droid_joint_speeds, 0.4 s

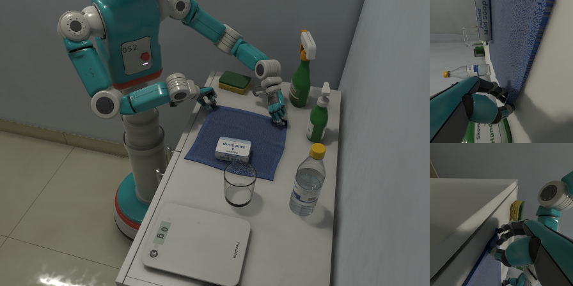R joints 42 2 -65 96 -125 61 104, 263 158 12, 43 40 -81, -67 74 1, 16, tips 9 22 82, 15 56 83, 4 39 82, -7 27 44, -14 26 39. L joints 20 47 -7 85 63 -42 -64, 427 307 12, 50 32 -80, -66 74 -12, 7, tips 10 -21 82, 15 -38 83, 4 -38 83, -6 -26 44, -14 -26 40. Torso joints 307. Camera 1060 -300 809, -60 35 -72, 50 86 1

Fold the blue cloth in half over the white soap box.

[0.00, 0.02, 0.01, 0.01, 0.01, 0.00, -0.01, 1.00, 0.004, 0.039, -0.016, -0.003, -0.023, -0.003, -0.002, -0.016, -0.008, 0.000, 0.000, -0.004, 0.000, 0.000, -0.007, 0.02, -0.01, -0.01, 0.00, -0.02, 0.00, 0.02, 1.00, 0.005, -0.037, -0.016, -0.005, 0.020, -0.008, -0.001, 0.022, -0.010, 0.000, 0.000, -0.003, 0.001, 0.000, -0.004, 0.000]
